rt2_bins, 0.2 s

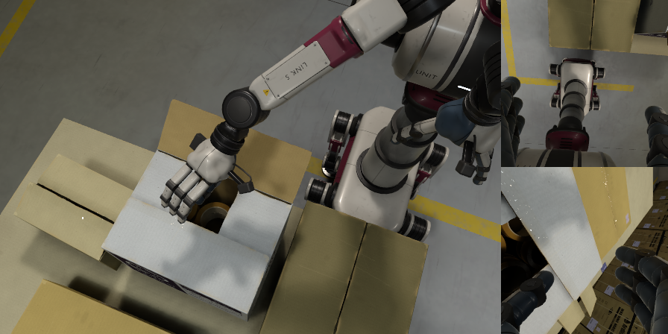R 602 -447 380, 68 -26 -68, 64 -25 73, 65, tips 0 -42 145, 23 41 146, 0 41 146, -23 41 146. L 387 -44 515, 0 0 -100, 0 -100 0, 126, tips 0 76 145, 23 -74 147, 0 -74 147, -23 -74 147. Camera 805 -236 1196, -36 -14 -92, -38 93 0

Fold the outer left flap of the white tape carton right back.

0 133 128 101 128 128 128 122 128 128 128 128 128 128 128 128 128 128 128 128 128 128 128 128 128 128 0 128 128 128 128 128 128 128 128 128 128 128 128
